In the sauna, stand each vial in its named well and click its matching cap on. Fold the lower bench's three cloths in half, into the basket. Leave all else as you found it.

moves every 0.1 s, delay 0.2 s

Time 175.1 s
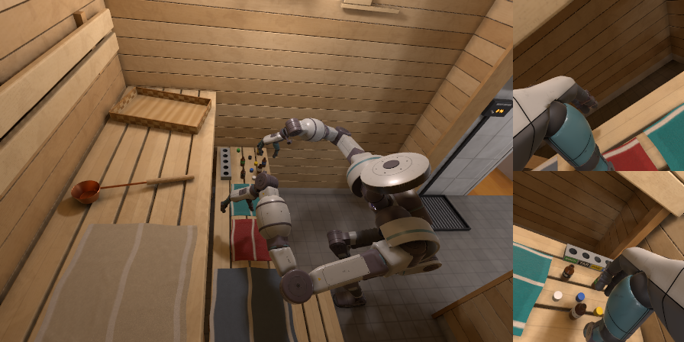C544 R548763558500600499403500525060t521517653i530598654m506598654e670750599 L505767450499600500600501504119t522514652i530370654m506370654e563741343

Re491524492
R500500500501501500500e489525491
Re489524491
Re489525490
R500500501e488527488
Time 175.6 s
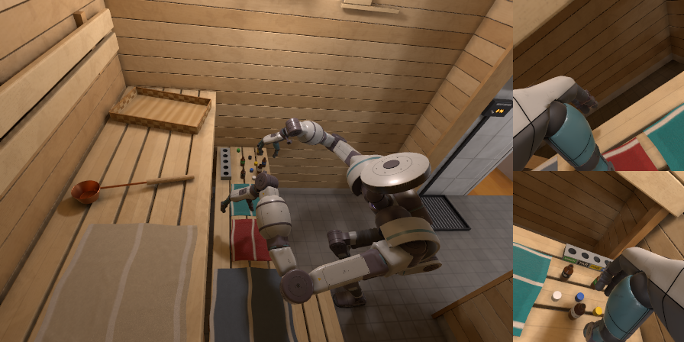C544 R548763558500600500403500526060t521517653i530598654m506598654e665763595 L505767450499600500600501504119t522514652i530370654m506370654e563741343

Re489523489
hold
hold
R500500500500500500500
hold
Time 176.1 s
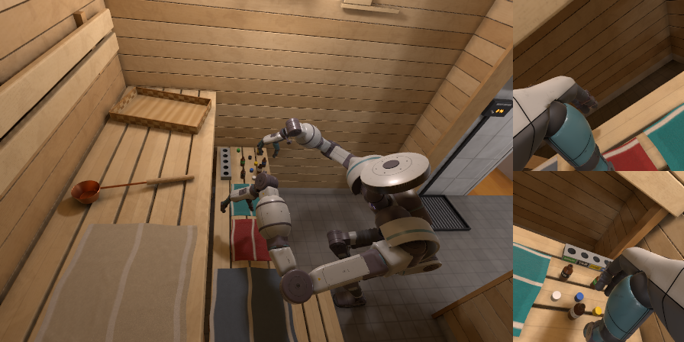C544 R548763558500600500403500526060t521517653i530598654m506598654e661771591 L505767450499600500600501504119t522514652i530370654m506370654e563741343

hold
R496505501
R491510503
R485516505
R482521507
R482528506
